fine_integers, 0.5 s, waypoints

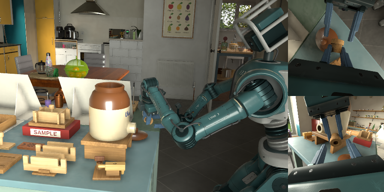R 510 64 109, 63 77 9, 70 -61 36, 58. L 533 99 124, 17 -34 -92, -70 62 -36, 26. Camera 99 1275 569, 35 -90 -25, -93 -37 4
50973,6444,10885,-15352,-11205,-20051,5846,53316,9938,12409,-12153,28058,-6025,2617

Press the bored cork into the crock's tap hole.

51673,7230,10961,-15374,-11215,-20048,1846,53308,9939,12422,-12151,28058,-6034,50
